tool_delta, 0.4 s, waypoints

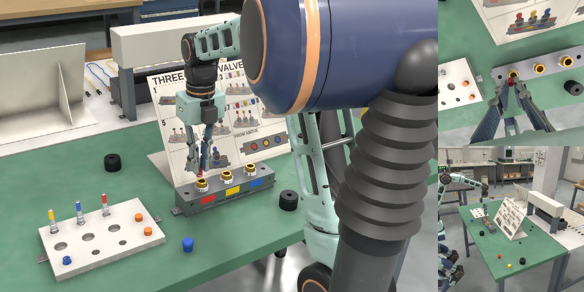R -34 568 896, -1 100 0, 86 1 51, 14. Base. Camera 695, 1 50 87, 100 -2 0

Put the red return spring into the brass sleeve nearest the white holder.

R502507506499501500486 B500500500
